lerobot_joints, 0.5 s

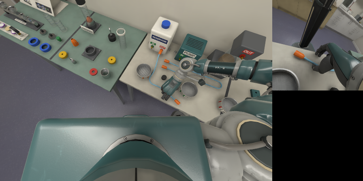R joints 74 66 -116 111 -69 62 80, 272 -213 20, -11 -6 -99, -68 73 3, 38, tips 15 20 125, 24 73 125, 6 74 125, -10 40 66, -21 39 59. Torso joints 748. Base. Camera 105 -6 641, 31 0 -95, -2 -100 0
{"j1.pos": 73.9, "j2.pos": 65.7, "j3.pos": -116.0, "j4.pos": 111.4, "j5.pos": -69.2, "j6.pos": 62.1, "j7.pos": 80.2, "grip.pos": 40, "thumb_x.pos": 15.1, "thumb_y.pos": 20.2, "thumb_z.pos": 124.6, "index_x.pos": 24.0, "index_y.pos": 73.5, "index_z.pos": 125.0, "middle_x.pos": 6.3, "middle_y.pos": 73.8, "middle_z.pos": 125.4, "ring_x.pos": -9.9, "ring_y.pos": 40.3, "ring_z.pos": 66.1, "little_x.pos": -21.5, "little_y.pos": 38.7, "little_z.pos": 59.5, "t1.pos": 748.3, "forward.pos": 0.0, "left.pos": 0.0, "turn_left.pos": 0.0}

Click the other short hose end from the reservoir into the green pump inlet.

{"j1.pos": 73.7, "j2.pos": 70.8, "j3.pos": -116.7, "j4.pos": 112.3, "j5.pos": -71.2, "j6.pos": 66.0, "j7.pos": 73.1, "grip.pos": 41, "thumb_x.pos": 15.1, "thumb_y.pos": 20.3, "thumb_z.pos": 124.6, "index_x.pos": 24.0, "index_y.pos": 73.6, "index_z.pos": 125.0, "middle_x.pos": 6.1, "middle_y.pos": 74.6, "middle_z.pos": 125.1, "ring_x.pos": -9.9, "ring_y.pos": 40.3, "ring_z.pos": 66.3, "little_x.pos": -20.7, "little_y.pos": 38.6, "little_z.pos": 59.3, "t1.pos": 748.3, "forward.pos": 0.0, "left.pos": 0.0, "turn_left.pos": 0.0}
